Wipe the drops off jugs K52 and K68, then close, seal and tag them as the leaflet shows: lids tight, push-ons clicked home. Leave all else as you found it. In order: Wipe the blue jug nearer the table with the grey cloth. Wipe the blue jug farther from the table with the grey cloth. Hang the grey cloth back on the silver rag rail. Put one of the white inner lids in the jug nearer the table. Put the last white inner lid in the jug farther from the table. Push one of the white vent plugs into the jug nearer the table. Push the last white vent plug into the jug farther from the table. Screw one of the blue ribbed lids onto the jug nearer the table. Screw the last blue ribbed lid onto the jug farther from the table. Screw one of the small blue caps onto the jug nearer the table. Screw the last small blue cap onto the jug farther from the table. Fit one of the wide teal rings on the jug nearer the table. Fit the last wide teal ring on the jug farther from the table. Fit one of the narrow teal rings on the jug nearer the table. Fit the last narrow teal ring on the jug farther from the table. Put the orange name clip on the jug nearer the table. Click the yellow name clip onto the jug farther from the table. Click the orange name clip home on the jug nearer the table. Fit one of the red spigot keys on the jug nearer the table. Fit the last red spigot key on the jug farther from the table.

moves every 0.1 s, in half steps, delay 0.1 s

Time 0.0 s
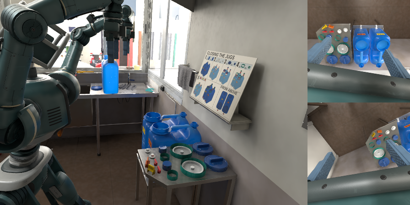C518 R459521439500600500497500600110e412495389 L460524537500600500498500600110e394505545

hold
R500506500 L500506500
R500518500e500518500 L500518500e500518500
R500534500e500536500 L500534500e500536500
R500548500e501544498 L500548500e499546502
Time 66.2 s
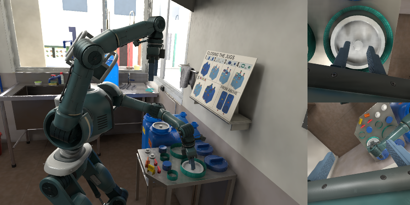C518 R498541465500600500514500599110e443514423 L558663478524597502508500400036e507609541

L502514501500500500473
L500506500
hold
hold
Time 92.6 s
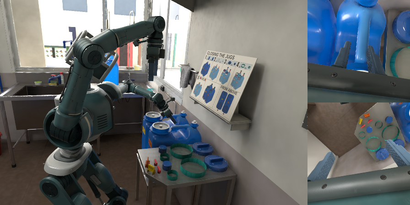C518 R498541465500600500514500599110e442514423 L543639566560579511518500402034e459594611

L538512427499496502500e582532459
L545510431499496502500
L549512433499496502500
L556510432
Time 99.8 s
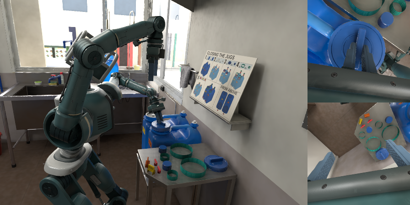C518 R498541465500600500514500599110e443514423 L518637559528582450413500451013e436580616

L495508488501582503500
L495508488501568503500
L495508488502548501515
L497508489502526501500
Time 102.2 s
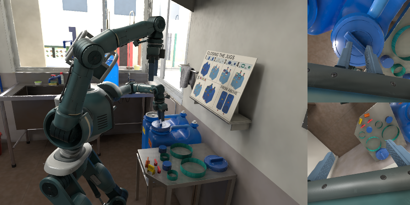C518 R498541465500600500514500599110e442514423 L517632560510599509568500426028e463592610

L496500491484400510500
L497504492486418506500
L498514495489446503500
L498524499495472502500
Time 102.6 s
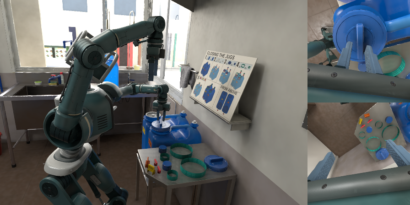C518 R498541465500600500514500599110e443514423 L516633559500600500599500483028e464593609

L500534500498490499472
L500528500
L500514500
hold
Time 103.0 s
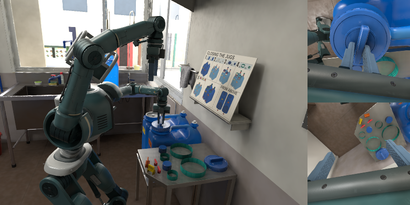C518 R498541465500600500514500599110e443514423 L517637558501600499600499491014e463594610

hold
hold
L493508501501526503500
L493510501501554503500
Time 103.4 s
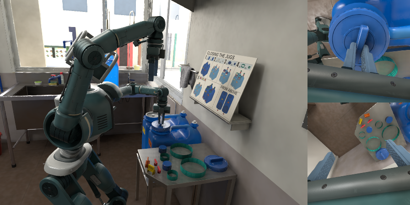C518 R498541465500600500514500599110e443514423 L517637558501600499599499485013e463594610

L492510503501580503500
L494510503501600503500
L495510502503610504500
L496510503503612504500
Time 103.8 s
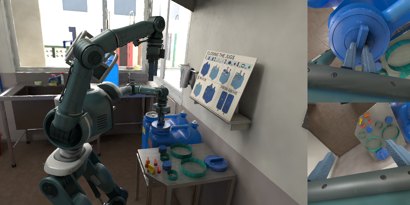C518 R497541465500600500514500599110e442514423 L516638559500600499568500427013e463594610

L499510502501612503500
L499510502501612503500
L502510501501614503500
L503510499501614503500
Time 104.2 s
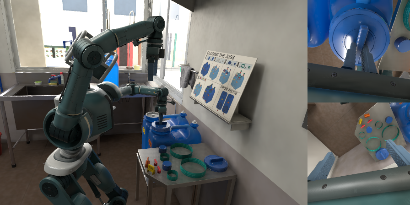C518 R497540465500600500514500599110e443514423 L516638560499600500494500400013e462594610

L504510497501612503500
L503510495501612503500
L504510493501614503500e509498496
L503510490501614503500
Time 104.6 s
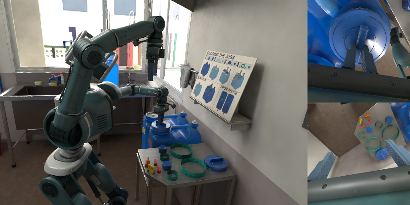C518 R497540465500600500514500599110e443514423 L516638561500600501424501436013e462594610

L503510490501614503500
L502510488501614503500
L500510487501614503500
L498510486501614503500
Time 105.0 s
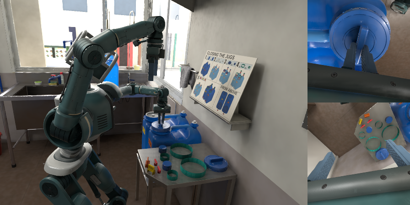C518 R498541465500600500514500599110e443514423 L517638561501600502401501511013e463594610

L497510485501614503500
L495510484498614504500
L495510484498616504500
L492510485500612504500
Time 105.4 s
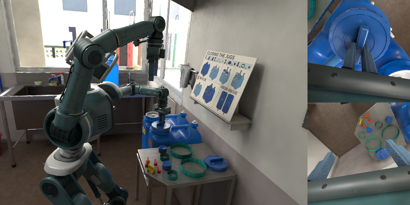C518 R498541465500600500514500599110e442514423 L518639560502600501440500580013e463594610

L490508485500594504500
L489508487500574504500
L488508489500556504500
L488508489500546504500
